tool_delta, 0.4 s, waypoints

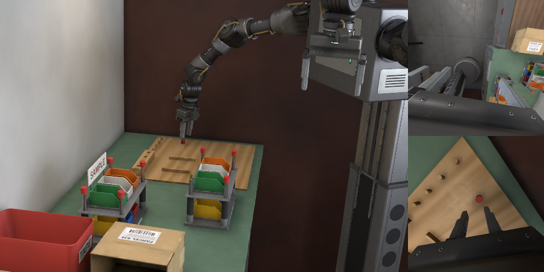R -47 776 2279, -8 100 6, 59 0 81, 36. L 307 294 1239, 0 100 0, -95 0 32, 110. Base. Camera 840, 1 33 95, 100 -4 0

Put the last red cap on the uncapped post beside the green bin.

R520513507499501504500 L500500500 B500500500
